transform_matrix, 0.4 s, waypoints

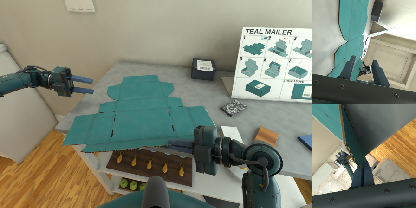R 333 -50 48, 39 83 -39, -63 -7 -77, 3. L 569 267 92, 3 -98 -22, 1 -22 98, 40. Base. Head 0 42. Camera 113 0 406, 74 0 -67, 0 -100 0
right matrix: 0.670 -0.632 0.390 0.333 -0.548 -0.067 0.834 -0.050 -0.501 -0.772 -0.391 0.048; gripper: 0.003
left matrix: 0.999 0.013 0.031 0.569 0.033 -0.217 -0.976 0.267 -0.006 0.976 -0.218 0.092; gripper: 0.040
base: 0.000 0.000 0.000
head: -0.002 0.733

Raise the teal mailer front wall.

right matrix: 0.359 -0.922 0.147 0.358 -0.499 -0.056 0.865 -0.055 -0.788 -0.384 -0.481 0.078; gripper: 0.000
left matrix: 0.999 0.013 0.031 0.570 0.033 -0.217 -0.976 0.267 -0.006 0.976 -0.217 0.092
head: -0.004 0.732
